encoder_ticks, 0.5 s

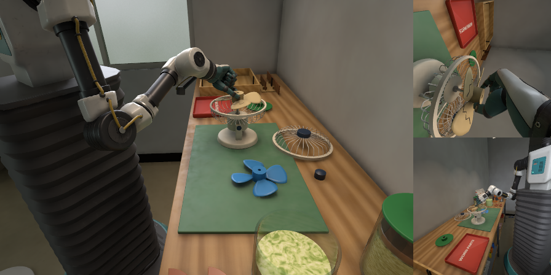R joints -11 19 125 -2 -56 -40, 436 -352 201, 45 -62 -64, 81 59 0, 22, tips 15 21 124, 15 72 125, 7 44 64, -10 41 57, -22 40 52. Torso joints 433. Base. Camera -258 -802 490, 66 57 -49, 63 -77 -5
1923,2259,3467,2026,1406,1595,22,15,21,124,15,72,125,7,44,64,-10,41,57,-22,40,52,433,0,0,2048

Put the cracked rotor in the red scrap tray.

1934,2264,3483,2038,1381,1589,7,17,40,119,17,52,120,7,45,63,-10,42,56,-22,41,51,433,0,0,2048
